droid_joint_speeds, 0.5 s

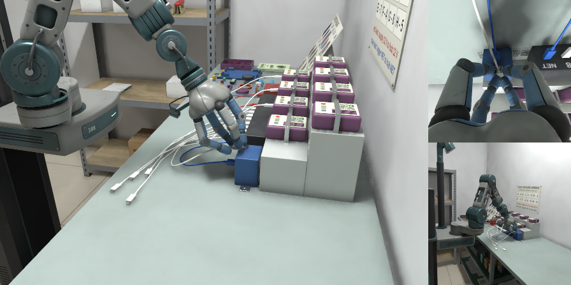R joints 57 -88 17 130 19 3 -17, 565 -17 893, 58 -3 -82, 61 68 41, 22, tips 0 -27 156, 21 0 158, 0 14 161, -8 0 157. Torso joints 571. Base. Camera 743 -795 1276, -26 86 -44, 96 28 -1

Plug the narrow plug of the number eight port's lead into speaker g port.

[0.00, 0.00, 0.00, 0.00, 0.00, 0.00, 0.00, 1.00, 0.000, 0.030, -0.008, -0.032, 0.000, -0.016, 0.000, -0.039, -0.022, 0.026, 0.000, -0.014, 0.000, 0.000, 0.000, 0.000]
